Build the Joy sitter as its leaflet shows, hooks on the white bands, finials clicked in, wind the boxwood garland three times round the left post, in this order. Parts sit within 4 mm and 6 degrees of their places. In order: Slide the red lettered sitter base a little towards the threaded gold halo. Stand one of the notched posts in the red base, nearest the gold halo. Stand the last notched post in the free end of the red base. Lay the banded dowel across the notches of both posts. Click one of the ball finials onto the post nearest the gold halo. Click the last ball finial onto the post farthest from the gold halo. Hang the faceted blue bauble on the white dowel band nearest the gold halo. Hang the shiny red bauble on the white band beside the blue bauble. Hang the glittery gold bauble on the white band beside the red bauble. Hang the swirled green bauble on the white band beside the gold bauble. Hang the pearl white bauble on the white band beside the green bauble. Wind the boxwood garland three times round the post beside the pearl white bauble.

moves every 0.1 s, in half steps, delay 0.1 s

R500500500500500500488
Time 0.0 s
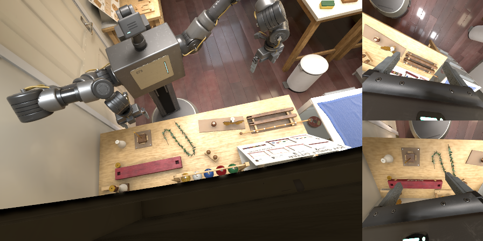C567 R416705328500600500591500541110e356619314 L581700396500600500591500541110e558620454

R498508492500508500500
R498522482500518500500
R497534470500530500500
R497540464500536502500
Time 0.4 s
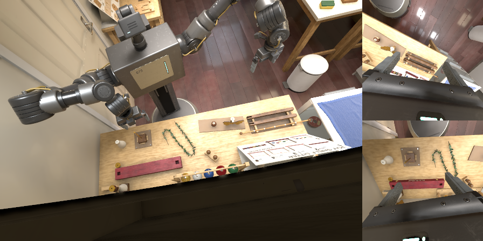C567 R416707326500600500594500533110e356620312 L581700396500600500591500541110e558620454

R497540458500538502500
R497540458498538500500
R497540458498538500500
R495538456498538500500e502526482
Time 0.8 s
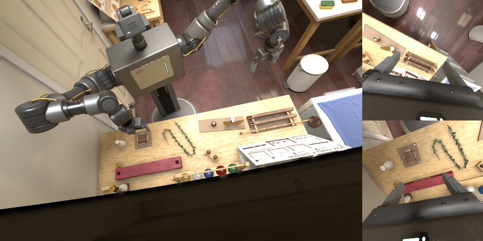C567 R415717316500600500600500503098e357628306 L581700396500600500591500541110e558620454

R497538454498538500500
R497538454500538500500
R497538456500538500500
R495536456498538500500
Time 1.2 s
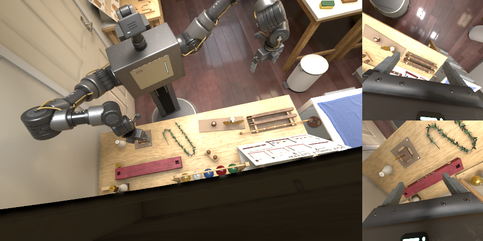C567 R415723308499600500598501480098e357633303 L581700396500600500591500541110e558620454

R495538456498540500500
R495538454498538500500
R495540454500538500500
R495540456500538500500
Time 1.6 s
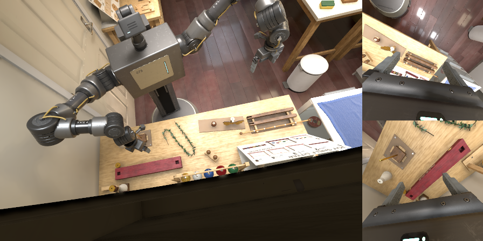C567 R414731299499600500589501455098e357639299 L581700396500600500591500541110e558620454

R495542456498538500500e504528486
R495542458498538500500e504526488
R495544460498538500500
R495546460500540500500
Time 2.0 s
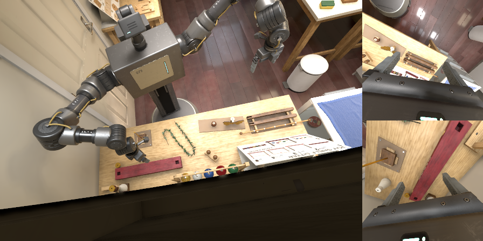C567 R413740290499600500574501432098e357646296 L581700396500600500591500541110e558620454

R495548462500538500500
R495550464500538498500
R495550468498538498500
R495552472498538500500
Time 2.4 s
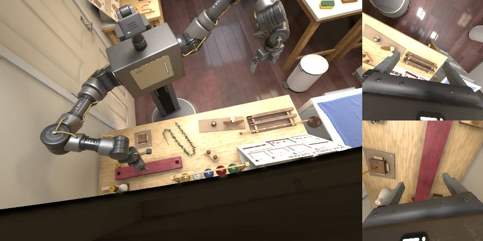C567 R412750283499600500553501415098e358653293 L581700396500600500591500541110e558620454

R497554478498538500500
R496556482500538498500
R498552486500534498500
R498542492500528500500
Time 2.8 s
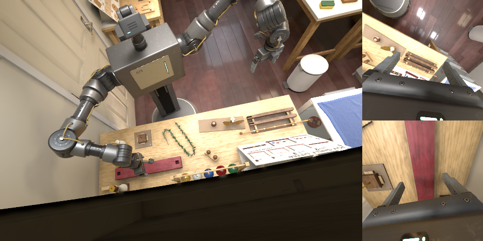C567 R411761278500600500528500404098e358662290 L581700396500600500591500541110e558620454

R500528498500518500500
R500512500
hold
R500498500498500500500
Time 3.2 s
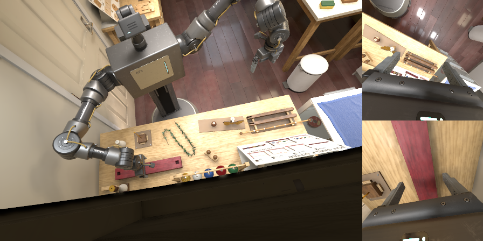C567 R411766278500600501517501402098e359667289 L581700396500600500591500541110e558620454

hold
hold
R500520500
R500542502
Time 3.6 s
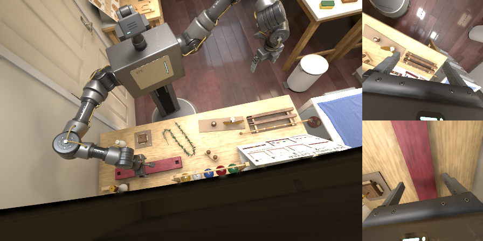C567 R411767278500600500517500401098e359668289 L581700396500600500591500541110e558620454

R498554502e510530494
R498550502
R500542500
R500534502
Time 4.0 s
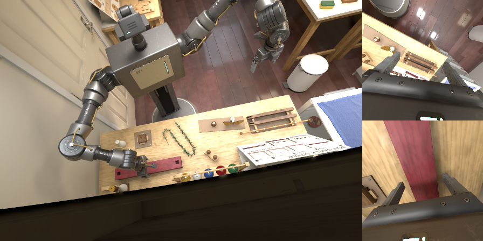C567 R411776278500600500517500401098e361672288 L581700396500600500591500541110e558620454

R500520500
hold
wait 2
R500500500500500500460
R500500500500500500460
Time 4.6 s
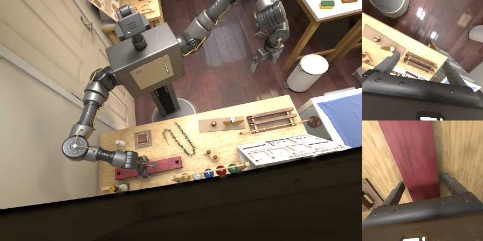C567 R411779278500600500517500402098e361676288 L581700396500600500591500541110e559620454

R500500500500500500460
R500500500500500500460
R500500500500500500460
R500500502500500500490
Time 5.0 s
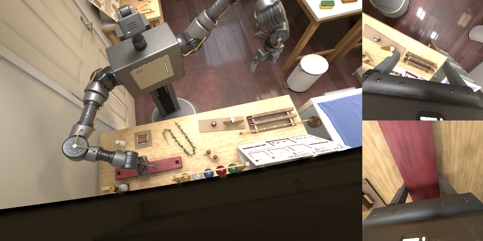C567 R411779278500600500517500402070e361676288 L581700396500600500591500541110e559620454

R500500502500500500490
R500500502500500500490
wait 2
R496494502
R492484504500498500500
R482480508500494500500
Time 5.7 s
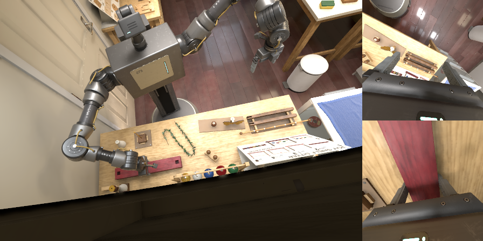C567 R410779278500600500517500402070e361676288 L581700396500600500591500541110e559620454

R472484513500488500500
R462490517500486500500
R462494519500486500500e456506507
R470500515500490500500e460518507
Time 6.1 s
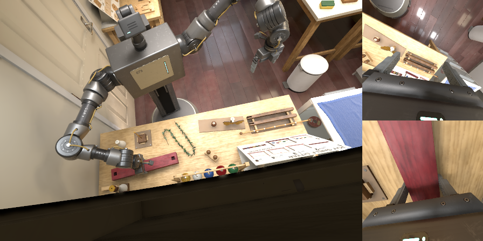C567 R405777281500600500526500403070e356674289 L581700396500600500591500541110e558620454

R482510510502494500500e478522503
R492512504e492510500
hold
R500500502
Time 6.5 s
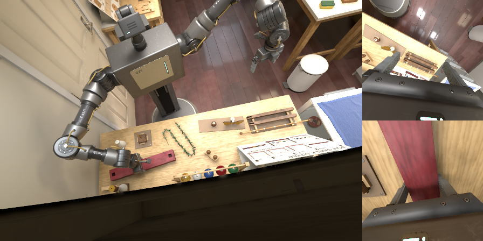C567 R401779282500600500529501404070e351677290 L581700396500600500591500541110e559619454

hold
hold
hold
hold
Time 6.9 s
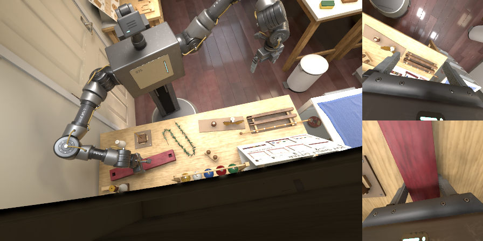C567 R401779282500600500530500405070e351677290 L581700396500600500591500541110e559619454

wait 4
R500496500500500500500
R500498500
R500500500
hold
hold
hold
R500496500
hold
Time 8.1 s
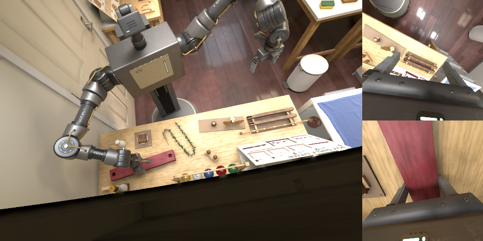C567 R401779282500600500530500405070e351677290 L581700396500600500591500541110e559619454

hold
hold
R500500500500500500522
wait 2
R500500500500500500500
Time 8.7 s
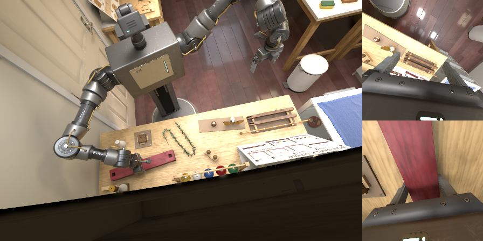C567 R401779282500600500530500404070e351677290 L581700396500600500591500541110e559619454

hold
hold
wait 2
R500492502
R500472502
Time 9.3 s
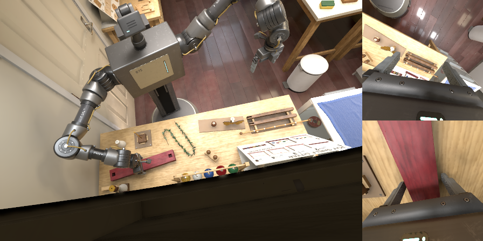C567 R401779282500600500530500405092e351677289 L581700396500600500591500541110e559619454

R500450500500498500500
R500434500
R500430500
R500440500
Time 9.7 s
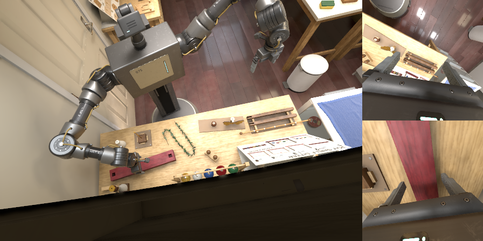C567 R401769282500600500530500405092e348670291 L581700396500600500591500541110e559619454

R500458500500500500500
R500480500
hold
hold
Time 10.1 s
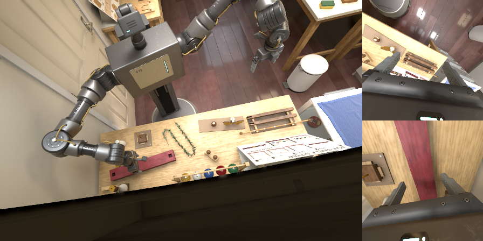C567 R401762282500600500530500405092e347666292 L581700396500600500591500541110e559619454

hold
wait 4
R504466500
R508428504502500498500
R518400510e494432516
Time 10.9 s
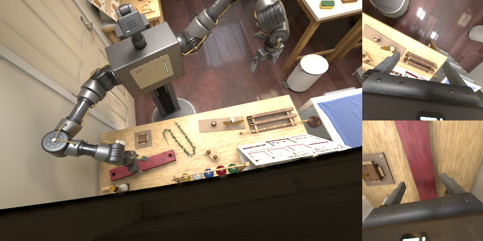C567 R401760282500600500530500405092e347665292 L581700396500600500591500541110e559619454

R526394517502500498500e506430516
R536392519500498498500e519414522
R541396523e525414525
R547400525502500498500e533420525
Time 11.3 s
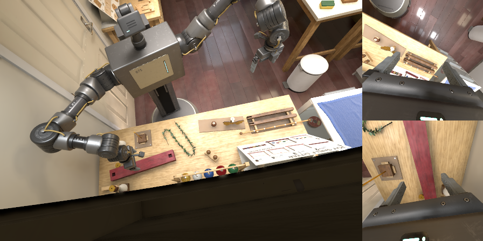C567 R406739285502600501531500405092e348651295 L581700396500600500591500541110e559619454

R551402525e539418529
R553402525e543420533
R553402525e543430535
R554400521e547428541
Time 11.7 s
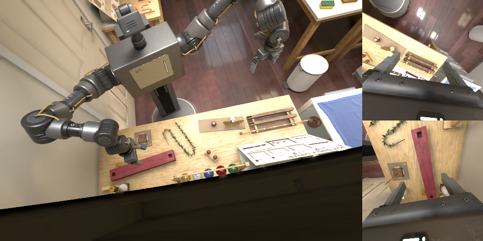C567 R416719290503600501531500405092e355634301 L581700396500600500591500541110e559619454

R550398515500500502500e549422549
R544396505e549424555
R536394499e549424563
R528390493498500502500e546430567
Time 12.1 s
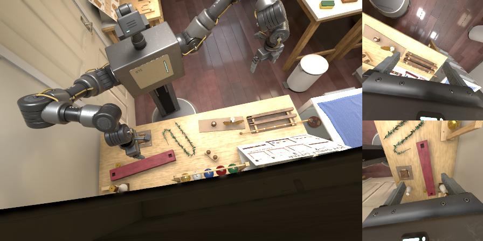C567 R426699293502600501531501405092e365619311 L581700396500600500591500541110e559619454

R524392491e551440563
R522408497498500502500e551452559
R520428500e547458559
R512458500e531472541
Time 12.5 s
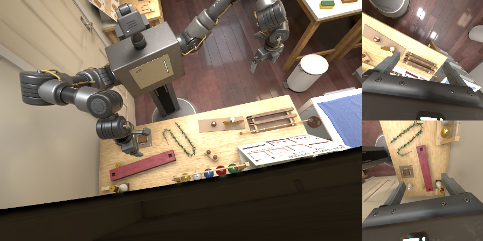C567 R432677292501600500531500405092e374607323 L581700396500600500591500541110e559619454

R504484500
hold
hold
hold
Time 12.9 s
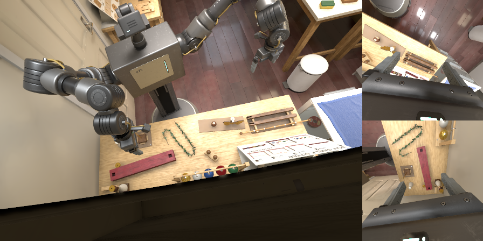C567 R433672292500600500531500405092e378603329 L581700396500600500591500541110e559619454

hold
hold
R500494500 L500494502
R498484500e504484500 L498484500e500484500
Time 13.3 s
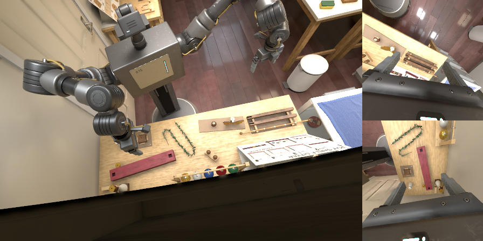C567 R433672292500600500531500405092e378603329 L581700396500600500591500541110e559619454

R498472500e502470498 L498470500e502470500
R500462500e500458498 L498460500e502460500
R500454500e504456502 L500454500e500454500
R500444500e508452508 L500444500e494450498
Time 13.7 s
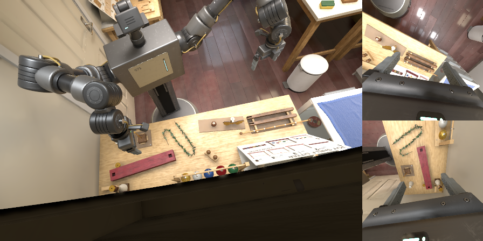C567 R433667292500600500531500405092e378598329 L581694396500600500591500541110e559614455

R500446500e506452506 L500446500e496452500
R498454500e502456502 L500454500e498456500
R498460500e500458498 L500460500e502458500
R500458500e500458498 L500460500e500458500
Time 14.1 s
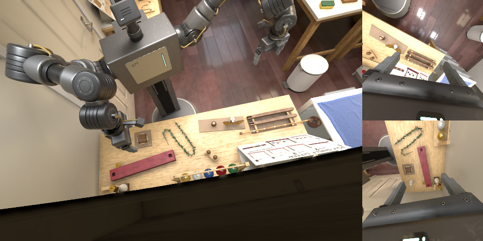C567 R433656292500600500531500405092e379589330 L581684396500600500591500541110e558605454

R500458500e500458498 L500460500e502458500
R500456500e502456500 L500456500e500456500
R500458502e500458498 L498458500e502458500
R500456502e502456500 L498456500e500456500
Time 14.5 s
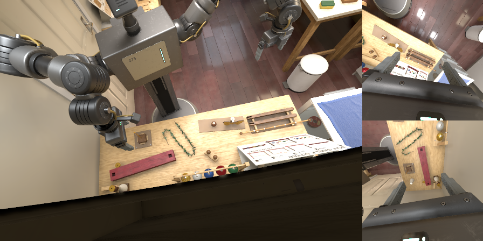C567 R433648292500600500531500405092e379580330 L581676396500600500591500541110e558596454

R498460500e500458498 L500458500e502458500
R498458500e502458500 L500456500e500458500
R500458500e502458500 L500456500e500458500
R500456500e502456502 L500458500e500456500
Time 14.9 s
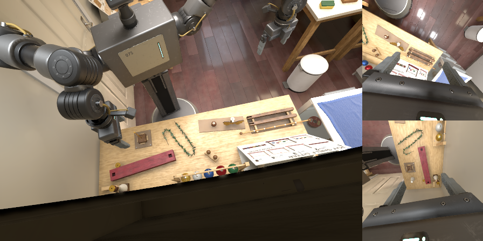C567 R433639292500600500531500405092e379572330 L581667396500600500591500541110e558587454

R500458500e502456498 L500458500e500456500
R500458500e500456498 L500458502e502456500
R500456500e502456500 L498456500e500456500
R498456500e502456500 L498456500e500456500
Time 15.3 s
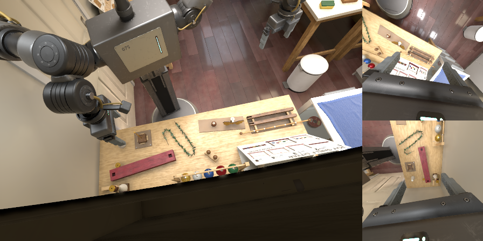C567 R433631292500600500531500405092e379563330 L581658396500600500591500541110e558579454

R498458500e500458498 L500458500e502458500
R498468500e496462492 L500468500e506462500
R500478500e496472492 L500478500e506472500
Re498486494
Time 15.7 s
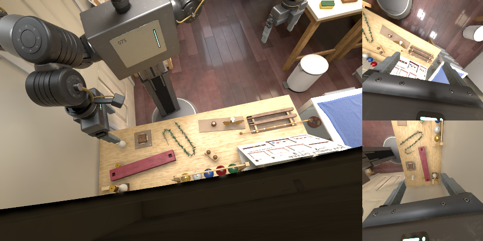C567 R433622292500600500531500405092e378554329 L581650396500600500591500541110e559570454

hold
hold
hold
hold
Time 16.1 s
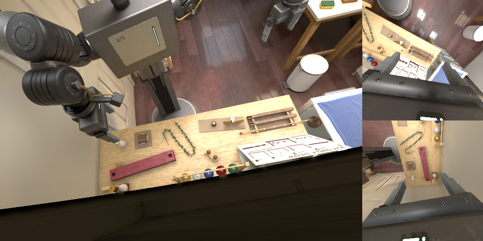C567 R433621292500600500531500405092e378553328 L581649396500600500591500541110e559569454

B500500499
B500500492
B500500479
R498500498500502500500 L498500498 B500500463
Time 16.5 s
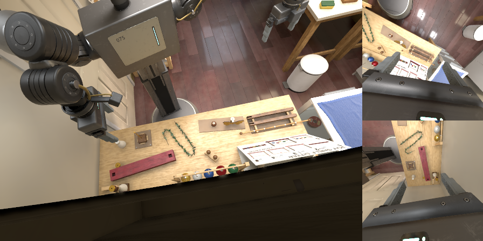C567 R432621292500600500529500404092e378553329 L581649394500600500592500539110e559569454

R494500498 L496498494 B500500450
B500500439
R492500498 B500500432
L496498500 B500500427
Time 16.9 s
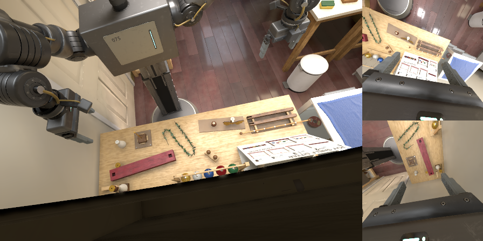C567 R410621292500600500513500401092e365553336 L574649369500600500597500524110e562569434

B500500427
L500500502 B500500429
B500500436
B500500444
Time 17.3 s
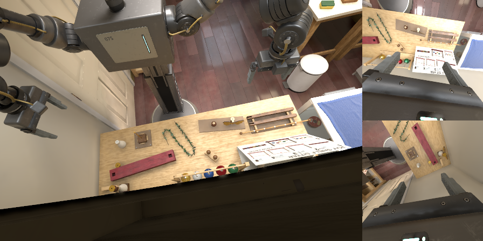C567 R382621298500600500492500400092e347553351 L558649338500600500600500503110e561568404

B500500457
R502500500 L502500502 B500500470
L504500504 B500500485
R506498500 L506500506
